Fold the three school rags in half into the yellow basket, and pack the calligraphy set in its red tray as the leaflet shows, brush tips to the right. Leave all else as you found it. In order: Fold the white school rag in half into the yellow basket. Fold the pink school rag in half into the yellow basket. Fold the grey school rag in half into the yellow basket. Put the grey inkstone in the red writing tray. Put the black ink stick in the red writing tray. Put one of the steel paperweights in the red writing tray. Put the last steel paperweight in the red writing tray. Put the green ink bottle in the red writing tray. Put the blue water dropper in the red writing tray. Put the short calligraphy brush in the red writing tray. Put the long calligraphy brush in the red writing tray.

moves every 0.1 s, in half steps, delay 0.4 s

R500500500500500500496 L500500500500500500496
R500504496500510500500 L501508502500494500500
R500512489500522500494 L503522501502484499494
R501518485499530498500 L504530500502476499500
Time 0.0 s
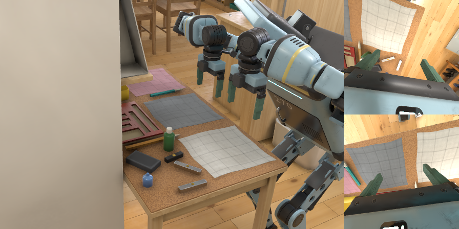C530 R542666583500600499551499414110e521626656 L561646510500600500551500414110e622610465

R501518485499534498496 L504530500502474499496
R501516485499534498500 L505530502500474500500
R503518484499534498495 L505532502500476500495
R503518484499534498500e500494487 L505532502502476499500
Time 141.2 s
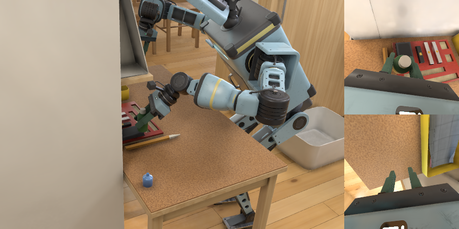C530 R469672675479598497414480453035e492636751 L474683548428568489484499599036e580647518

L448500560e428496535
L450500559e431494538
L451500557e437496538
L451502552e444498538
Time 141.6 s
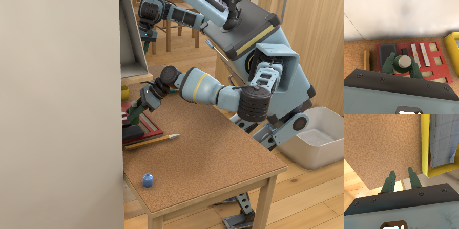C530 R469671675479598497414480453035e492636751 L465683561428568489484499599036e565646523

L451500546e445496542
L451502542
L450504538
L447508535
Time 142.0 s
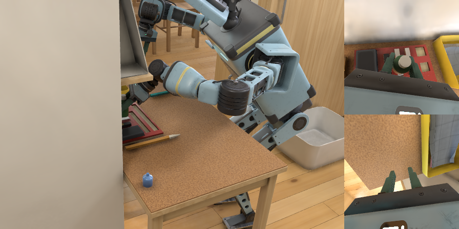C530 R469672675479598497414480453035e492636751 L453684574428569489484499599036e551645532

L447508530
L457510522
L467510514
L479512508
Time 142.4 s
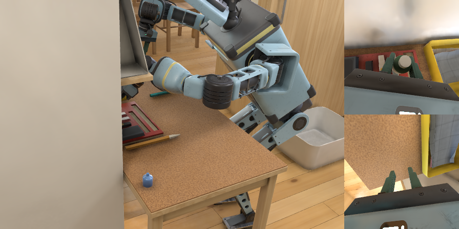C530 R469671675479598497414480453035e492636751 L442684583428569489484499599036e541646541

L489512504
L496512500
L497512499
hold
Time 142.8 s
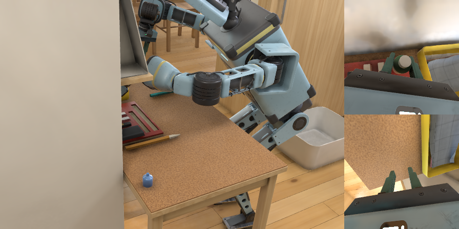C530 R469671675479598497414480453035e492636751 L433687587428569489484499599036e535648547

L500502500
hold
L500500500
hold
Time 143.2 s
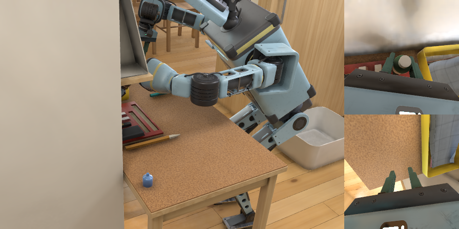C530 R469671675479598497414480453035e492636751 L432690587428568489484499599036e535649548

hold
L499500503
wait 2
L500502500
L500504500
L501504502
L501504502
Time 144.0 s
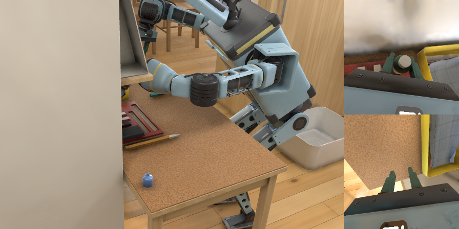C530 R469671675479598497414480453035e492636751 L432690588428568489484499599036e534649548

L500506500
L500506500
L500508500
L500508500
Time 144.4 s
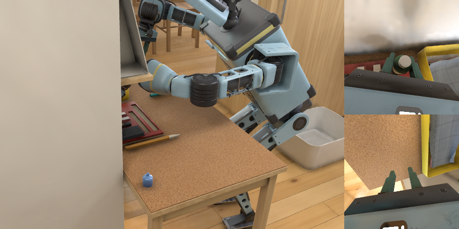C530 R469671675479598497414480453035e492636751 L432691588428568489484499599036e534650548

hold
hold
hold
L500502500
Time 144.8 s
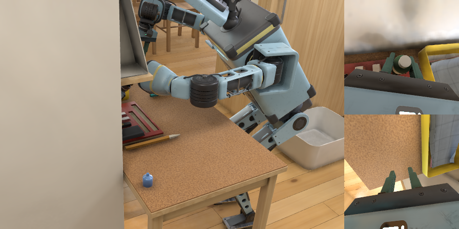C530 R469671675479598497414480453035e492636751 L432692588428568489484499599036e534651548

L500502500500500500518
hold
L500500500
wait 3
L504498499
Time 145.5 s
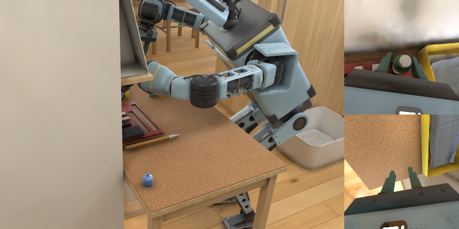C530 R469671675479598497414480453035e492636751 L432692588428568489484499599054e534651548

L511496500
L520494503e508490488
L532492505e515488482
L547490506e521490475
L557488509
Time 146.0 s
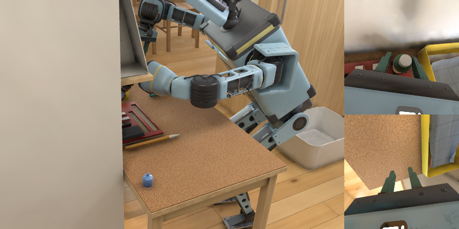C530 R469671675479598497414480453035e492636751 L433692588428568489484499599054e535650547

L548490508
L523494504
hold
hold
